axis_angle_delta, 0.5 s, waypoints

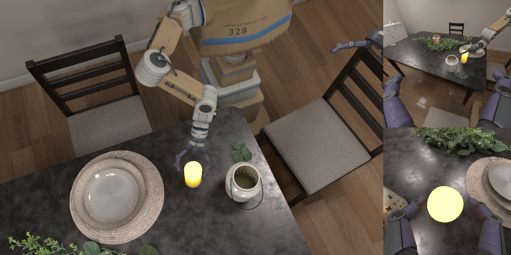R 524 -413 138, 57 -39 -72, -56 -83 0, 84, tips 0 -50 146, 0 50 147. L 482 160 442, 39 -84 -38, -91 -42 0, 126, tips 0 94 133, 0 -94 134. Camera 845 -533 1294, -38 14 -91, 35 94 0

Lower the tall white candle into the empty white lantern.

right position: 0.0 0.1 0.0; rotation: 0.26 -0.93 0.26 0.1; gripper: 7.2; thumb: 0.0 0.6 0.0; index: 0.0 -0.7 -0.2
left position: 0.0 0.1 0.0; thumb: 0.0 0.0 0.0; index: 0.0 0.0 0.0
